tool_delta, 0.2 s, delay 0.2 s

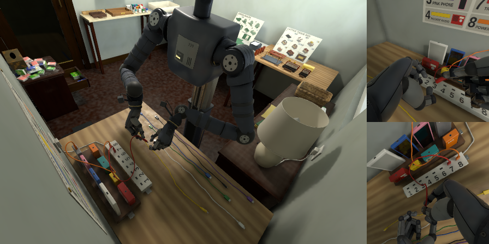R -121 658 511, 61 54 -58, -70 71 -8, 0, tips 15 38 124, 16 54 125, 7 45 64, -10 42 56, -22 41 51. L -79 694 497, -68 72 -11, -2 12 99, 12, tips 18 -28 106, 17 -67 107, 6 -43 74, -10 -40 66, -22 -40 59. Base. Camera 856, 9 72 69, 99 -12 0

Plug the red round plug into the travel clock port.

R517524488491488474500t501510496i502491496m500500500r500500500l500500500 L497470511496490509501t500500500i500500500m500500500r500500500l501501501 B500500500
